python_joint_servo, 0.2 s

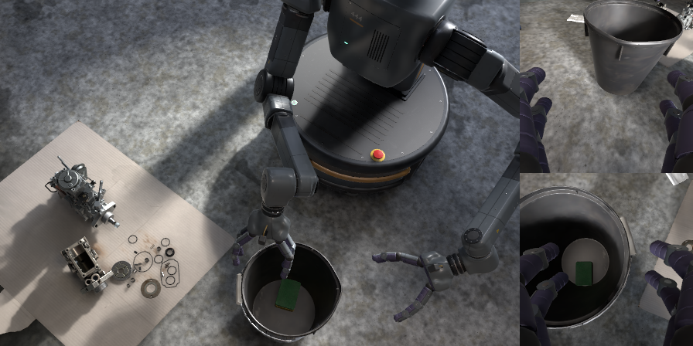R joints 31 -2 -43 88 8 -84 114, 722 96 328, 47 19 -86, 37 -93 -1, 116, tips 22 -70 176, 22 65 176, -22 65 176, -22 -65 176. L joints -42 50 27 112 113 -41 25, 540 421 266, 69 -57 -45, -61 -79 7, 151, tips 22 88 176, 22 -88 176, -22 -88 176, -22 88 176. Torso joints 87. Camera 1159 364 1823, -39 -26 -88, -60 80 3
right.servo_j([0.549, -0.040, -0.754, 1.543, 0.148, -1.473, 1.992])
right.gripper.move(0.116)
right.move_thumb(0.022, -0.070, 0.176)
right.move_index(0.022, 0.065, 0.176)
right.move_middle(-0.022, 0.065, 0.176)
right.move_ring(-0.022, -0.065, 0.176)
left.servo_j([-0.734, 0.877, 0.474, 1.953, 1.965, -0.720, 0.431])
left.gripper.move(0.151)
left.move_thumb(0.022, 0.088, 0.176)
left.move_index(0.022, -0.088, 0.176)
left.move_middle(-0.022, -0.088, 0.176)
left.move_ring(-0.022, 0.088, 0.176)
torso.move(0.087)

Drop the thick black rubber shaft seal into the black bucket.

right.servo_j([0.540, 0.043, -0.692, 1.586, 0.221, -1.453, 1.894])
right.gripper.move(0.101)
right.move_thumb(0.022, -0.063, 0.176)
right.move_index(0.022, 0.054, 0.176)
right.move_middle(-0.022, 0.054, 0.176)
right.move_ring(-0.022, -0.054, 0.176)
